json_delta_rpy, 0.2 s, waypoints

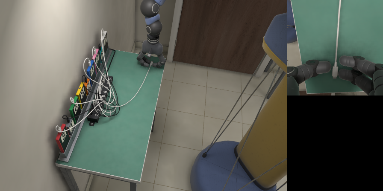R 385 -592 803, 0 0 -100, 74 -67 0, 15, tips 0 -19 158, 15 18 160, -15 18 160. Base. Camera 896 324 1889, -28 -54 -79, -91 41 4

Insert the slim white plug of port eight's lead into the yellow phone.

{"arm": {"position": {"x": 0.4, "y": 0.2, "z": -3.1}, "rotation": {"roll": 0.1, "pitch": 0.1, "yaw": 0.0}, "thumb": {"thumb_x": 0.0, "thumb_y": 0.4, "thumb_z": 0.7}, "index": {"index_x": 0.0, "index_y": 0.4, "index_z": -0.1}, "middle": {"middle_x": 0.0, "middle_y": -0.3, "middle_z": 0.1}}}
